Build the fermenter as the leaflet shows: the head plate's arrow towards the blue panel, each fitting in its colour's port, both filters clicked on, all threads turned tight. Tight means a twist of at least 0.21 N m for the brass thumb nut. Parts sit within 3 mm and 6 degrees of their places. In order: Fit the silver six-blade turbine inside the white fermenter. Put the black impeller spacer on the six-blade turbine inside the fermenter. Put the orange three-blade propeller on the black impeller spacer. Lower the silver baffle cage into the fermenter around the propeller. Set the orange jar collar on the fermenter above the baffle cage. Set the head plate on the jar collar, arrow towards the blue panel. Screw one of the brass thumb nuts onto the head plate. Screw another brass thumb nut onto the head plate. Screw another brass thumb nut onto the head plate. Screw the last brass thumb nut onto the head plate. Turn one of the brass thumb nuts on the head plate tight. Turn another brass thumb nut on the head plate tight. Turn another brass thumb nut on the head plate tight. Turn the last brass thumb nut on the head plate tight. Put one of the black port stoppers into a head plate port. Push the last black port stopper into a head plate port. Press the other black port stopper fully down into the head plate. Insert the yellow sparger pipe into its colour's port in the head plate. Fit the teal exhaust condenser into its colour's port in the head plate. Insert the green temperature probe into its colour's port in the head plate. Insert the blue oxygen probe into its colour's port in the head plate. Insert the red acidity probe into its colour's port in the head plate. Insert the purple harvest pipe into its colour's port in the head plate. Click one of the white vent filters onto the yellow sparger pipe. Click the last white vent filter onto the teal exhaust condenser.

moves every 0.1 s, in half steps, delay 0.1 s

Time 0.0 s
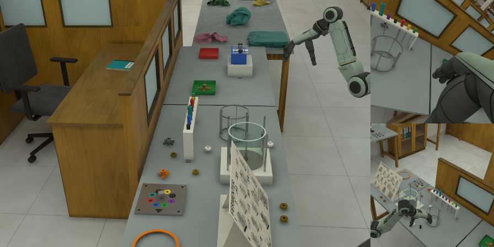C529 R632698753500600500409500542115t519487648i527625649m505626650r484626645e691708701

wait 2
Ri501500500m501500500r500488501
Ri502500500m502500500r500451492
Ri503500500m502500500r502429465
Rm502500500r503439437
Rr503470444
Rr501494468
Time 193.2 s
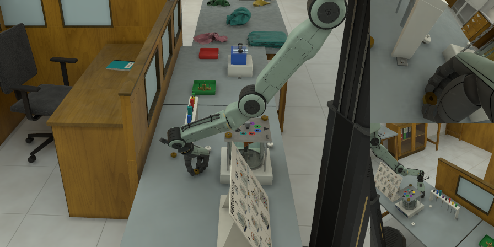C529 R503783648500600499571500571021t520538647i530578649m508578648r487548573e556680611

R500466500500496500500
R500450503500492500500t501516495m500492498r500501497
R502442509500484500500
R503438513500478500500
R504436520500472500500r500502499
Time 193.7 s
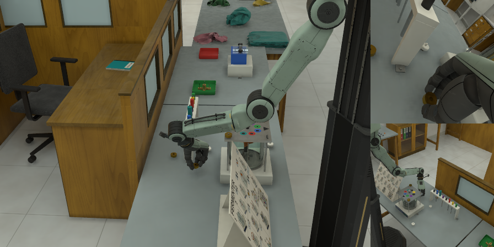C529 R503773649500600499565501576020t520538648i531578649m508577649r486550568e565686610

R504430531500468500500
R507426542500464500500
R510424547502462499500
R515426551503462500500
R522426550501462502500
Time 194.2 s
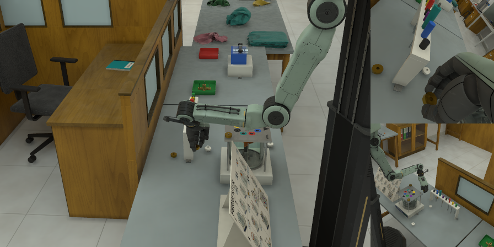C529 R504754658501600499539501592020t520538648i531578649m508577649r486552567e580691609

R532428543500462500500
R543430537502462499500
R552434529502462499500
R559436522501462502500
R565440517501464502500
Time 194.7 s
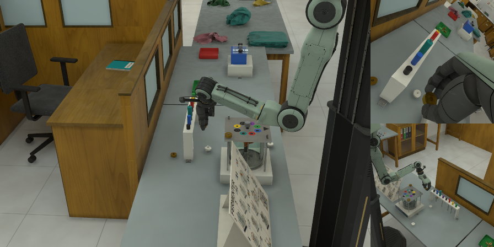C529 R514734669501600499503501600020t520538648i531578649m508577649r486552567e595695608

R570444513500464500500
R573448511502462499500
R576454511502462499500
R569470509500466500500
R545504506499478498500
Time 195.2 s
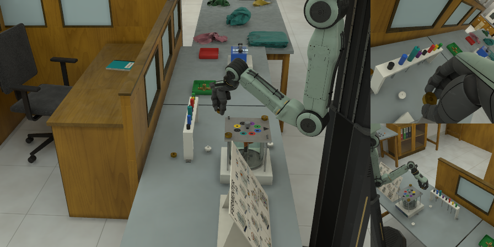C529 R534719673500600500468500595020t520538648i531578649m508577649r486552567e612696601

R521528503500490497500
R507524502502496499500
R498508501
hold
hold
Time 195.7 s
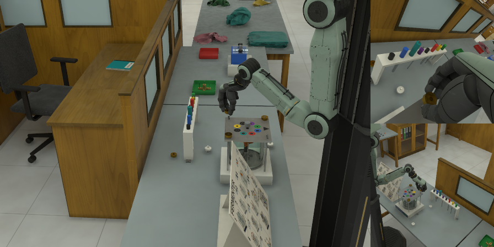C529 R540722674501600500457500590020t520538648i531578649m508577649r486552567e617696596

R507506502
R513514502
R508520501
R503520500
R500518500
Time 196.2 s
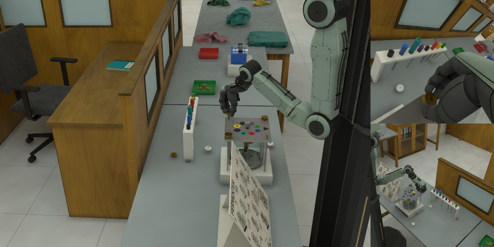C529 R541724674501600500457500590020t520538648i531578649m508577649r486552567e618696595

R500518500
R500514497
hold
hold
R502504499
